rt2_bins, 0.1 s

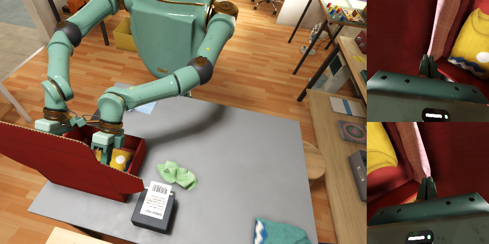R 755 -110 181, 63 8 -77, 76 9 64, 2. L 733 66 183, 64 7 -76, -76 -9 -65, 2. Base. Camera 920 361 784, -59 -17 -79, -35 93 6

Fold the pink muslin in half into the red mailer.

0 128 128 128 128 128 128 255 128 128 128 128 128 128 255 128 128 128
